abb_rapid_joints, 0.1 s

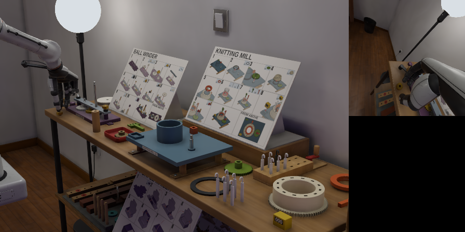R joints -25 -6 122 13 38 -48, 484 274 49, -1 -3 -100, 67 74 -3, 37, tips 21 37 176, 34 96 178, 9 96 178, -14 57 94, -30 56 84. Torso joints 289. Base. Camera -296 -1737 638, 54 79 -30, 82 -57 -2
MoveAbsJ [-25.4,-6.0,121.5,12.9,38.3,-48.1], vmax, fine, tool0;
g_MoveTo 37.4;
Set_thumb [21.1,37.1,176.3];
Set_index [34.1,95.7,177.7];
Set_middle [8.6,95.8,178.0];
Set_ring [-14.0,57.2,93.7];
Set_little [-30.0,55.5,84.4];
Set_torso [289.3];
Set_base [0.0,0.0,0.0];

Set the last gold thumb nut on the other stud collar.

MoveAbsJ [-26.2,-4.7,121.6,17.0,36.5,-51.7], vmax, fine, tool0;
g_MoveTo 37.6;
Set_thumb [20.8,37.6,176.3];
Set_middle [9.4,96.5,177.2];
Set_ring [-14.1,57.2,93.8];
Set_little [-29.7,55.6,84.5];
